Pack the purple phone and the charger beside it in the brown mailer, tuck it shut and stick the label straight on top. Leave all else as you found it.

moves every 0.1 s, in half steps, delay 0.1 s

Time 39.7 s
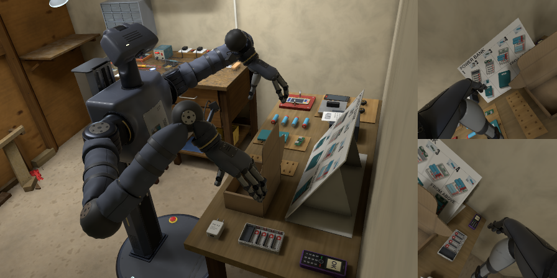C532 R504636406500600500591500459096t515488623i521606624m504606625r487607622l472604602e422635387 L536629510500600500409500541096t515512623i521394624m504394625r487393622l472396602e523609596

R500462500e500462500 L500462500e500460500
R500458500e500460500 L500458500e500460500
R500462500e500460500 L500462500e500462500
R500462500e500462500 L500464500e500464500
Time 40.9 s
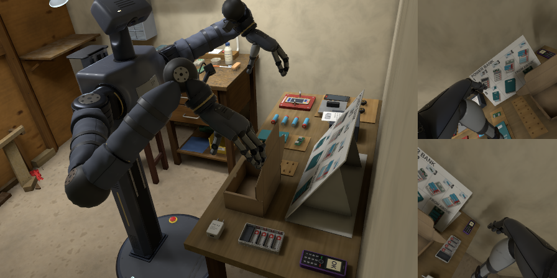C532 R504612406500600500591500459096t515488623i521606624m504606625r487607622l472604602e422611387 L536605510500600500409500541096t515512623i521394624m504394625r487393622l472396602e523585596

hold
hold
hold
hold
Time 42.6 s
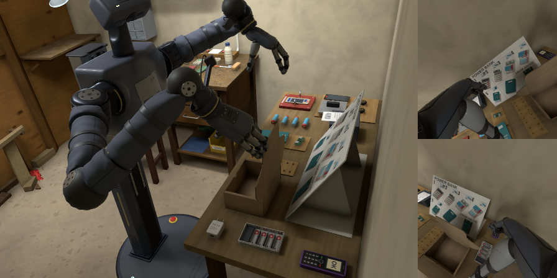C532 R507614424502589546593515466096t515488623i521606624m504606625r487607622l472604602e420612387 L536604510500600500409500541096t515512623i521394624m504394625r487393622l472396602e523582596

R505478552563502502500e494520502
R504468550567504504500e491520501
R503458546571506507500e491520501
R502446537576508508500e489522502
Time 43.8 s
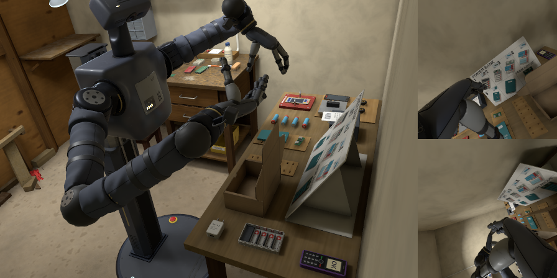C532 R514571430518435574577556530096t515488623i521606624m504606625r487607622l472604602e414625389 L536604510500600500409500541096t515512623i521394624m504394625r487393622l472396602e523582596

R551510460583512532500e492514503
R562546479572514537500e497510502
R568580492563518545500e499508503
R565608494555520555500e497508502
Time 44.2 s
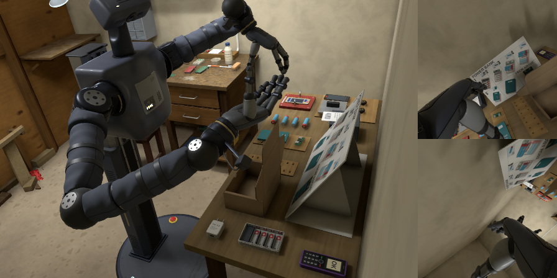C532 R527575420543413524568549555096t515488623i521606624m504606625r487607622l472604602e412628389 L536604510500600500409500541096t515512623i521394624m504394625r487393622l472396602e523582596

R557628482553522563500e496502500
R545634459555526567500e494498499
R530628433557530566500e492492495
R514618415558532565500e492490495
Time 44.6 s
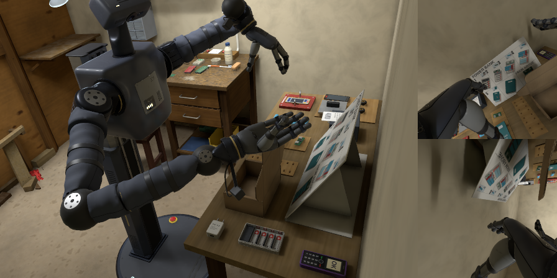C532 R540604412579442481554553565096t515488623i521606624m504606625r487607622l472604602e411630390 L536604510500600500409500541096t515512623i521394624m504394625r487393622l472396602e523582596

R498604408562532562500e492488495
R483596418562530560500e492488495
R469590434560528556500e492488495
R458586453558526553500e491490497
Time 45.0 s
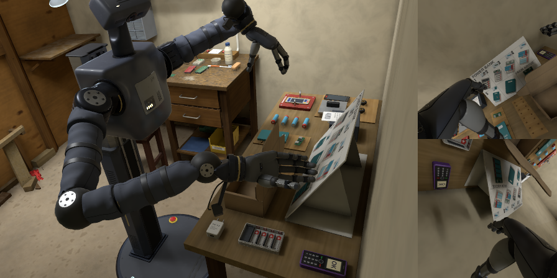C532 R538629392585498447549544576096t515488623i521606624m504606625r487607622l472604602e410628389 L536604510500600500409500541096t515512623i521394624m504394625r487393622l472396602e523582596

R450580470557522551500e493492497
R445570488556516550500e493492497
R442556502554514546500e493492497
R440544510550512544500e493492497
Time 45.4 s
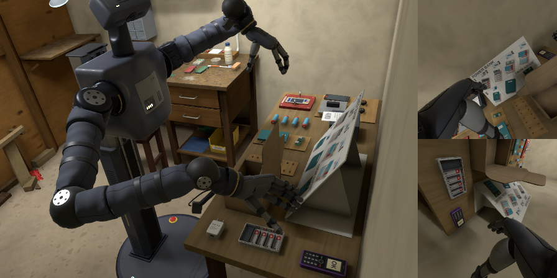C532 R526648387567552446547527584096t515488623i521606624m504606625r487607622l472604602e407626388 L536604510500600500409500541096t515512623i521394624m504394625r487393622l472396602e523582596

R436532515549508542500e492494498
R432520513548508541500e490498499
R430512510541510538500
R431506504536510534500
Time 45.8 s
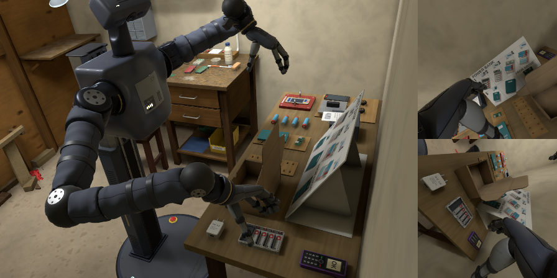C532 R511656390542585468547510588096t515488623i521606624m504606625r487607622l472604602e405624387 L536604510500600500409500541096t515512623i521394624m504394625r487393622l472396602e523582596

R436498496531510530500e484496498
R441494493526510529500e490500499
R447492491521508525500e490498499
R454492492517508520500e490498499
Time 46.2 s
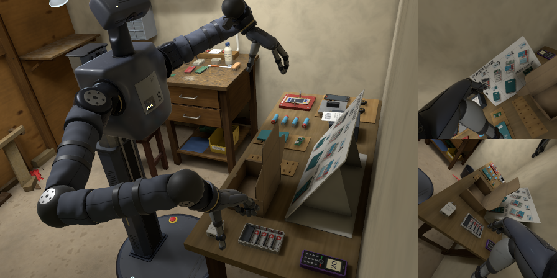C532 R496656390520597486552502585096t515488623i521606624m504606625r487607622l472604602e402623387 L536604510500600500409500541096t515512623i521394624m504394625r487393622l472396602e523582596

R462492493514506517500e490496499
R468492495510506515500e493498500
R476492496507504510500
R486496497504502507500
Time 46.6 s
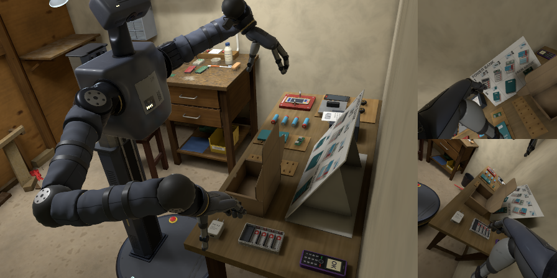C532 R488654389508600494556500583096t515488623i521606624m504606625r487607622l472604602e399623387 L536604510500600500409500541096t515512623i521394624m504394625r487393622l472396602e523582596

R494498499
R498500501
hold
R500500500
hold
B503500504
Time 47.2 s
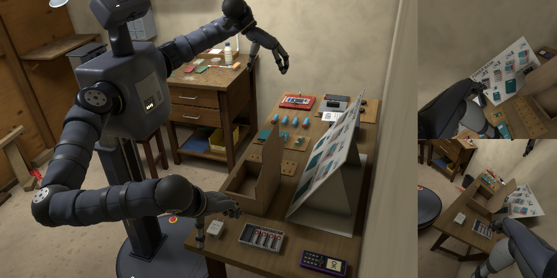C532 R486654389506600496556500583096t515488623i521606624m504606625r487607622l472604602e399622387 L536604510500600500409500541096t515512623i521394624m504394625r487393622l472396602e523582596

B514500518
B527501536
R512504500 B537502549
R515504503501500502500 L515508503 B539502550
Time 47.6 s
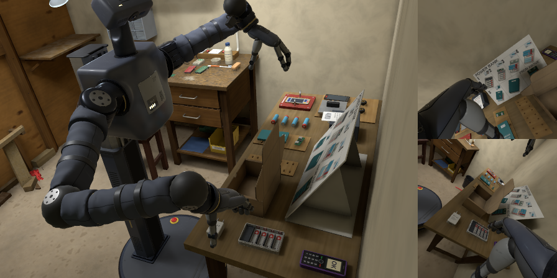C532 R497653391507600496552500586096t515488623i521606624m504606625r487607622l472604602e411622384 L540603514501600500407501536096t515512623i521394624m504394625r487393622l472396602e525582600

B533501541
R494496501 B519500524
hold
R481494497 L480490498
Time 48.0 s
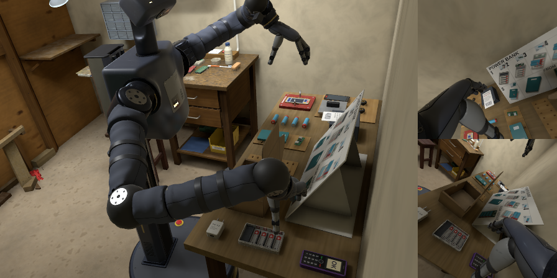C532 R530654399505600497541500591096t515488623i521606624m504606625r487607622l472604602e442623381 L557605526499600500403499525096t515512623i521394624m504394625r487393622l472396602e527582609

hold
L502500499
hold
hold
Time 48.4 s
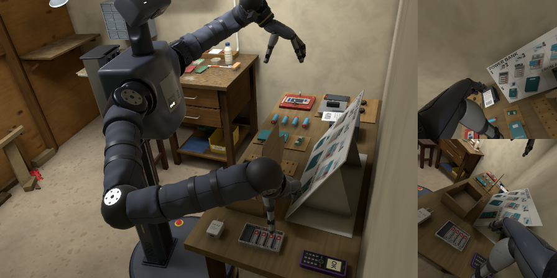C532 R526653398507600497541500591096t515488623i521606624m504606625r487607622l472604602e441622381 L554604526500600500403500525096t515512623i521394624m504394625r487393622l472396602e527582609

hold
hold
hold
hold
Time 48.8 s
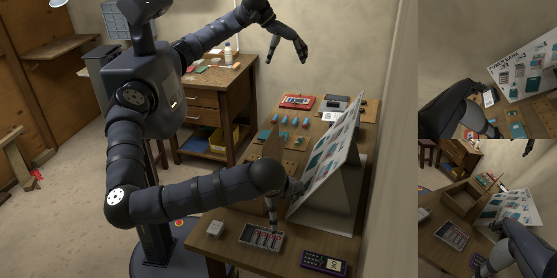C532 R527653398506600497541500591096t515488623i521606624m504606625r487607622l472604602e441622381 L554604526500600500403500525096t515512623i521394624m504394625r487393622l472396602e527582609

R517518495t500508501i500492501m500492500r500492500l500494503
R532534489t500512501i500488501m500488500r500488500l500491505
R546548485t500508501i500493501m500488500r500488500
R553556482t500505500i500496500m500495500r500495500l501495502
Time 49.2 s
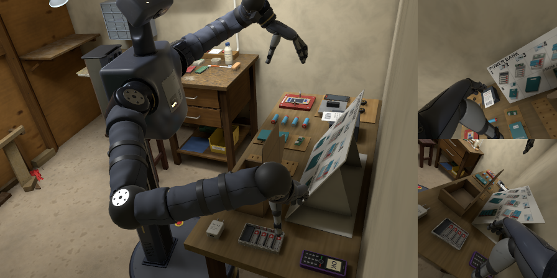C532 R530657397506600497541500591089t515495624i521598626m504599625r488600622l472599605e445624382 L555604526500600500403500525096t515512623i521394624m504394625r487393622l472396602e527582609

R561564481t500503500m500499500r500497500
R565568479t500514501i500493501m500499500
R559562480t500503500i500500499
R551552483t500511500i500495500m500496500
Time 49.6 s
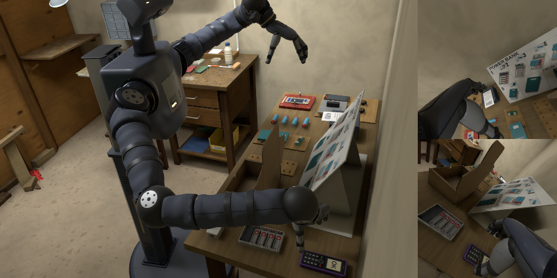C532 R543671393506600498541500591076t515502625i521593626m504594625r488593622l473594607e458630388 L555604526500600500403500525096t515512623i521394624m504394625r487393622l472396602e527582609

R540542487t500495499i500501499m500499500l500498501
R528532490
R515516494t500493500i500502500
R506504498l500501500
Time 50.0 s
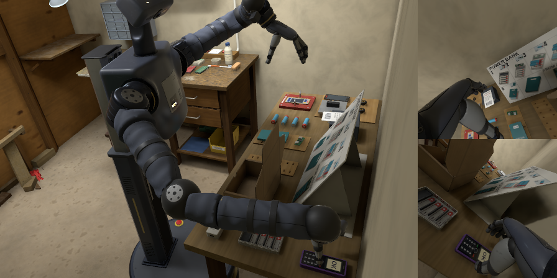C532 R552681390506600498541500591072t515505624i521591625m504592625r488593622l473593608e470632394 L555604526500600500403500525096t515512623i521394624m504394625r487393622l472396602e527582609

hold
hold
R499514498t500503500i500496500m500496500r500496500l500497501
R501530497t500504500i500495500m500495500r500495500l500496502
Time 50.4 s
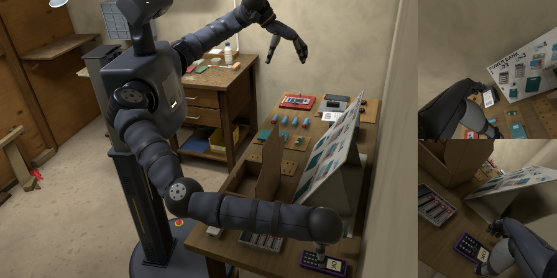C532 R553681389506600497541500591076t515502625i521592625m504592625r488593622l473594607e471632395 L555604526500600500403500525096t515512623i521394624m504394625r487393622l472396602e527582609

R501538497m500495500r500495500
R501538497t500504500i500495500m500495500r500495500l500494501
R499532498t500504500i500495500m500495500r500495500l500496500
R500524500i500495500m500495500r500495500l500498499
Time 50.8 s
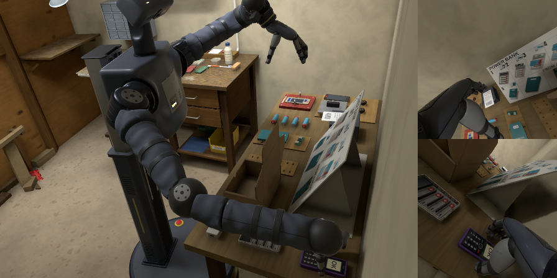C532 R553690389506600497541500591065t515506625i521586625m504586625r488586622l473585610e472634397 L555604526500600500403500525096t515512623i521394624m504394625r487393622l472396602e527582609

R500512500t500504500i500495500m500495500r500495500
Rt500504500i500495500m500495500r500495500
Rt500504500i500495500m500495500r500495500l499497499
Rt500504500i500495500m500495500r500495500l500495500
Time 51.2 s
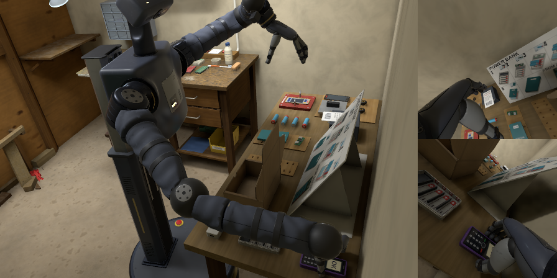C532 R553692389506600497541500591054t515511625i521579625m504580625r488580622l473585609e473635398 L555604526500600500403500525096t515512623i521394624m504394625r487393622l472396602e527582609

Rt500504500i500495500m500495500r500495500l500494500
Rt500504500i500495500m500495500r500495500l500494500
Rt500501500i500499500m500499500r500494500l500493500
Rt500508499i500497499m500499499l500494500
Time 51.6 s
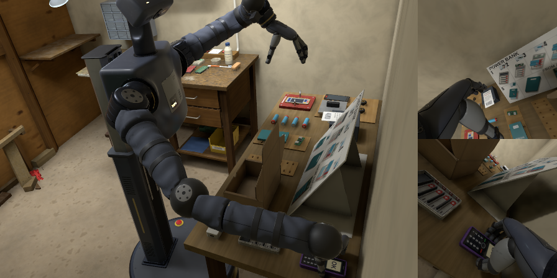C532 R553692389506600497541500591047t515512625i521575626m504575626r488574622l473577609e473635398 L555604526500600500403500525096t515512623i521394624m504394625r487393622l472396602e527582609

Rt500515498i500494499m500498499r500499500
Rt501519497i500492499m500496499r500498499
R498496501t500518497i500492499
R498478501t500519497i500489498m500493499l500498500
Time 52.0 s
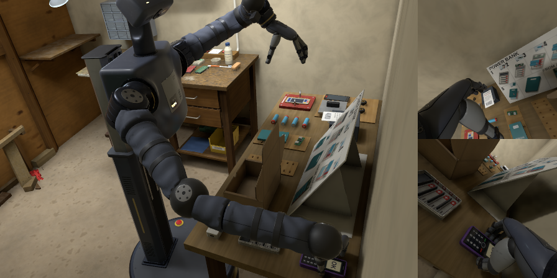C532 R553692389506600497541500591045t516515624i521575625m504575625r487574622l473572609e473635397 L555604526500600500403500525096t515512623i521394624m504394625r487393622l472396602e527582609

R491458499
R466450497t499518497e450486464
R435454495499498503500
R404462495
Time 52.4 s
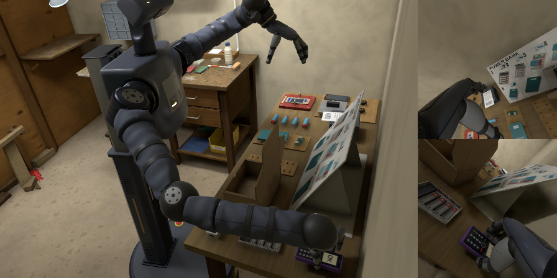C532 R548684388506600497541501591045t516515624i521575625m504575626r487573621l472571609e468633393 L555604526500600500403500525096t515512623i521394624m504394625r487393622l472396602e527582609

R387470500500498504500
R383474515499498507500
R385472535501498508500
R391472557504500509500
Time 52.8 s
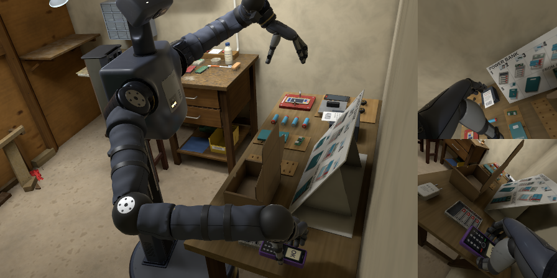C532 R524677390502600495539504592045t515515624i521575625m504575626r487573621l472571609e443630383 L555604526500600500403500525096t515512623i521394624m504394625r487393622l472396602e527582609

R399472569504502509500e407430480
R404472577505502511500
R409474582506504510500
R424476593505504507500
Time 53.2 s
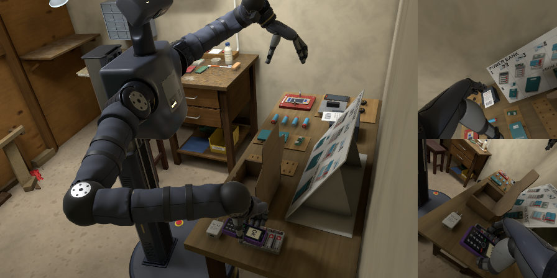C532 R502671406495600497540504592045t515515624i521575625m504575626r487573621l472571609e422616379 L555604526500600500403500525096t515512623i521394624m504394625r487393622l472396602e527582609

R443480606504504505500
R479488615503504501500
R515496617502504495500
R547502611500502489500
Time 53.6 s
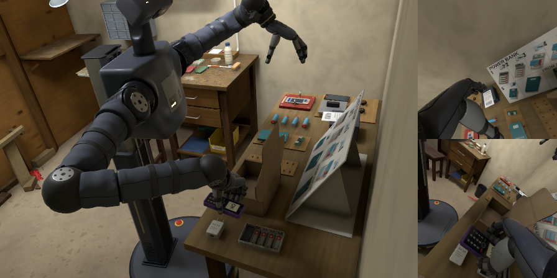C532 R493668429494600499542504591045t515515624i521575625m504575626r487573621l472571609e415606379 L554604526500600500403500525096t515512623i521394624m504394625r487393622l472396602e527582609

R566508600499502487500
R569510586499502487500e590594518
R561508572498502490500
R550506557498502490500
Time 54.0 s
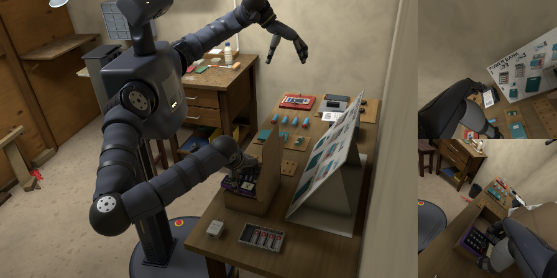C532 R507670450502600498544501590045t515515624i521575625m504575626r487573621l472571609e432627381 L555604526500600500403500525096t515512623i521394624m504394625r487393622l472396602e527582609

R537504541499502492500
R518502523
hold
hold
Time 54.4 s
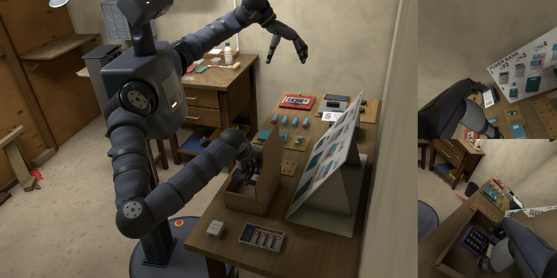C532 R514670457506600497545500589045t515515624i521575625m504575626r487573621l472571609e443636385 L555604526500600500403500525096t515512623i521394624m504394625r487393622l472396602e527582609

hold
R500514496500496500500
R504530494500494500500
R504540494500496500500
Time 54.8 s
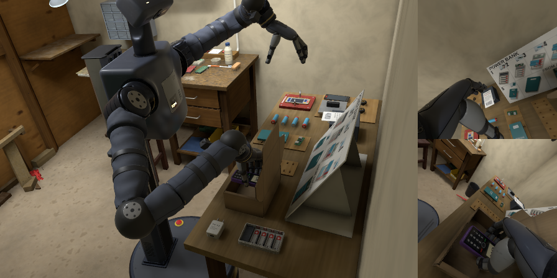C532 R514673457506600497543500590045t515515624i521575625m504575626r487573621l472571609e443636386 L555604526500600500403500525096t515512623i521394624m504394625r487393622l472396602e527582609

R501544497
R500548500
R500548500
R500544500
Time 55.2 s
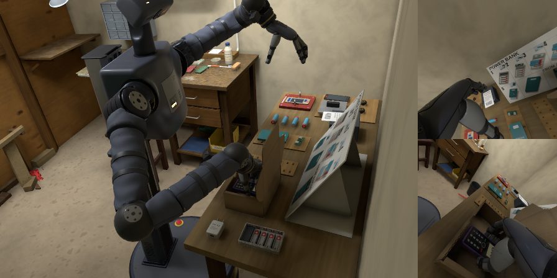C532 R514683456506600497542500591045t515515624i521575625m504575626r487573621l472571609e441639387 L555604526500600500403500525096t515512623i521394624m504394625r487393622l472396602e527582609

R500536500
R500528500
R498522501
hold
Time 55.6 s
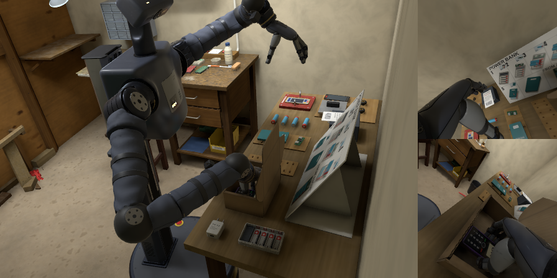C532 R514690456506600497542500591045t515515624i521575625m504575626r487573621l472571609e440642388 L555604526500600500403500525096t515512623i521394624m504394625r487393622l472396602e527582609

R500502500
R500500500
hold
Rt499514498i499492499m500495498r500499500
Rt500505500i500497500m500498500
Rt500499500i500501500m500501500r500501500l500501500
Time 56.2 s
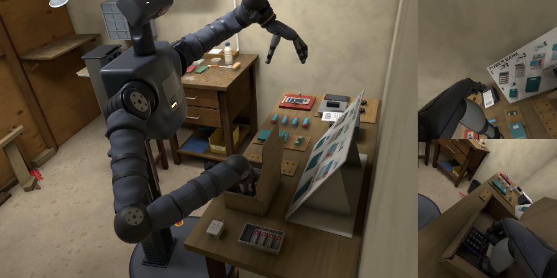C532 R514691456507600497542500591045t515514624i521575625m504575625r487573621l472571609e439642388 L555604526500600500403500525096t515512623i521394624m504394625r487393622l472396602e527582609

Rt500498500i500502500m500502500r500502500l500503500
Rt500497500i500504500m500504500r500504500l500504500
Rt500496500i500504500m500505500r500505500l500505500
Ri500506500m500506500r500508500l500511500
Rt500499500
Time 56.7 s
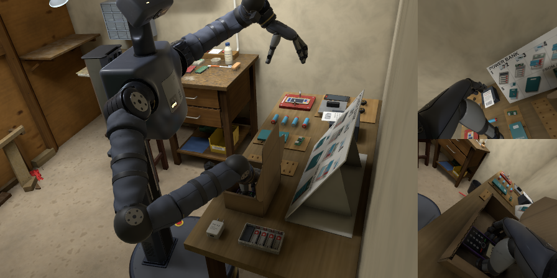C532 R514691456507600497542500591053t515511624i521579626m504579626r487577621l472574609e439642388 L555604526500600500403500525096t515512623i521394624m504394625r487393622l472396602e527582609

Rt500501500l501506500
Rl500503500
hold
R499498498
R498494496
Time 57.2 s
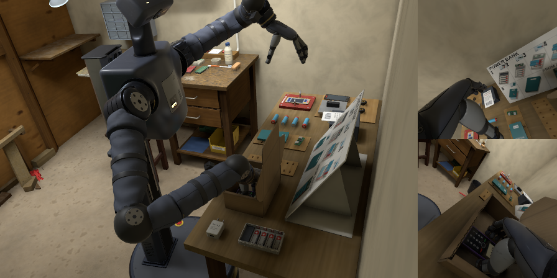C532 R514691456506600497542500591057t515510624i521583626m504583626r487583621l472585609e440642388 L555604526500600500403500525096t515512623i521394624m504394625r487393622l472396602e527582609

R498478496
R499458498
R499438498
R496426500
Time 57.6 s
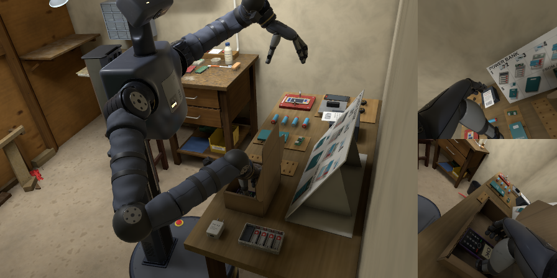C532 R514685455507600497542500591057t515510624i521583626m504583626r487583621l472585609e440640387 L555604526500600500403500525096t515512623i521394624m504394625r487393622l472396602e527582609

R483426505500502500500
R466436506501506502500
R440460492502518504500
R426482473504530505500
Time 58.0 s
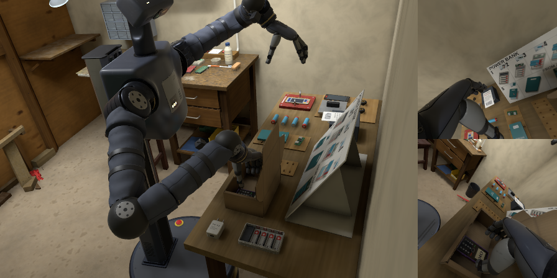C532 R509670456506600497546500589057t515510624i521583626m504583626r487583621l472585609e439634384 L555604526500600500403500525096t515512623i521394624m504394625r487393622l472396602e527582609

R443486437504538505500
R471480406504540505500
R485482402504534505500
R486488415502528506500
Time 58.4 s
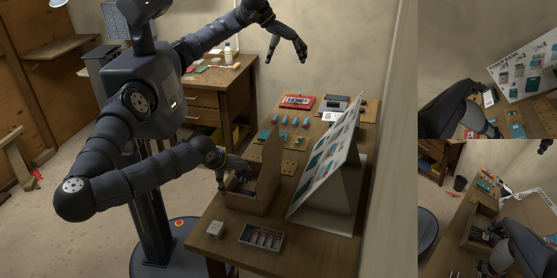C532 R498666441502600499568499573057t515510624i521583626m504583626r487583621l472585609e418612379 L554604526500600500403500525096t515512623i521394624m504394625r487393622l472396602e527582609

R487492432502520504500
R487494449501514502500
R490496472500508500500
hold
